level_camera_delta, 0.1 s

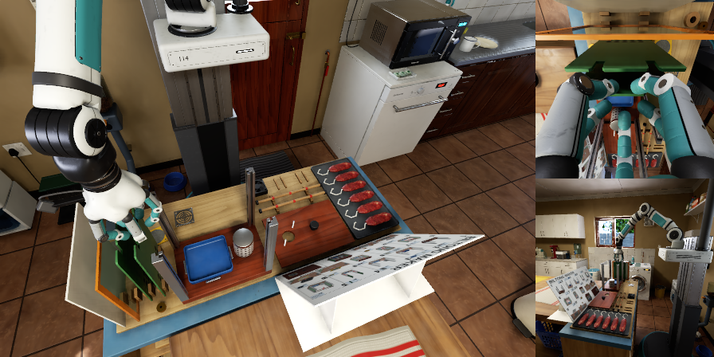R -260 486 276, 0 100 0, 55 0 83, 35, tips 0 -25 147, 25 -8 146, 15 21 147, -15 20 146, -24 -8 146. Base. Camera 757, 3 76 65, 100 -4 0

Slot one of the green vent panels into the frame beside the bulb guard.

R499516501499500500501t500500500i500501500m500500500r500500500l500500500 B500500500
